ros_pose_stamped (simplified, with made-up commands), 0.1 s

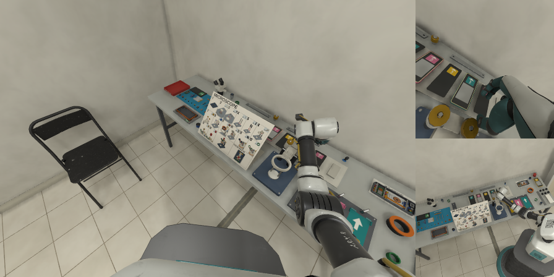R 595 -452 187, 1 0 -100, 70 -72 1, 40, tips 12 25 123, 24 80 125, 7 80 125, -10 40 66, -22 39 59. Base. Camera 71 2 783, 65 7 -76, 10 -99 0
pose: {position: {x: 0.5950, y: -0.4518, z: 0.1871}, orientation: {x: 0.926, y: 0.377, z: 0.006, w: 0.002}}
gripper: {position: 0.0396}
thumb: {thumb_x: 0.0121, thumb_y: 0.0250, thumb_z: 0.1229}
index: {index_x: 0.0236, index_y: 0.0795, index_z: 0.1254}
middle: {middle_x: 0.0068, middle_y: 0.0797, middle_z: 0.1254}
ring: {ring_x: -0.0099, ring_y: 0.0401, ring_z: 0.0659}
little: {little_x: -0.0216, little_y: 0.0391, little_z: 0.0594}
base: {forward: 0.0000, left: 0.0000, turn_left: 0.000}

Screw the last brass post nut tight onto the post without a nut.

pose: {position: {x: 0.5863, y: -0.4500, z: 0.1851}, orientation: {x: 0.926, y: 0.379, z: 0.003, w: 0.001}}
gripper: {position: 0.0516}
thumb: {thumb_x: 0.0091, thumb_y: 0.0120, thumb_z: 0.1239}
index: {index_x: 0.0235, index_y: 0.0805, index_z: 0.1256}
middle: {middle_x: 0.0068, middle_y: 0.0798, middle_z: 0.1254}
ring: {ring_x: -0.0100, ring_y: 0.0402, ring_z: 0.0653}
little: {little_x: -0.0213, little_y: 0.0391, little_z: 0.0595}
base: {forward: -0.0001, left: 0.0000, turn_left: 0.000}
